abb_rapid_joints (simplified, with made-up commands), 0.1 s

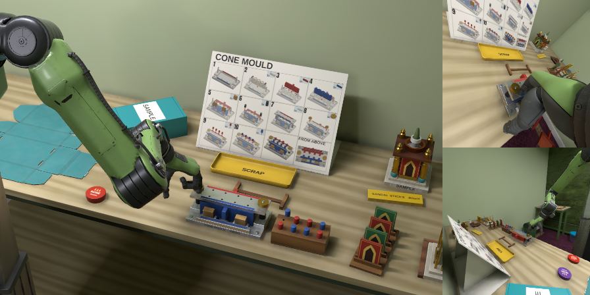R joints -28 39 111 -76 86, 282 -424 85, -5 4 -100, 41 -91 -6, 50, tips 15 2 124, 11 90 125, 6 44 74, -10 40 66. Torso joints 868. Base. Camera -1062 -653 1180, 82 8 -57, 10 -100 1
MoveAbsJ [-28.4,39.5,111.1,-75.9,86.4], v10, fine, tool0;
g_MoveTo 49.9;
Set_thumb [14.7,2.0,124.4];
Set_index [11.4,89.9,125.1];
Set_middle [6.3,43.8,74.1];
Set_ring [-9.9,40.3,65.7];
Set_torso [867.8];
Set_base [0.0,0.0,0.0];

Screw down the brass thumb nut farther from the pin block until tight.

MoveAbsJ [-26.3,39.4,112.1,-74.2,83.2], v300, fine, tool0;
g_MoveTo 47.1;
Set_thumb [14.7,1.9,124.4];
Set_index [19.4,83.9,126.1];
Set_middle [6.3,43.8,74.2];
Set_ring [-9.9,40.3,65.8];
Set_base [0.1,0.0,0.0];
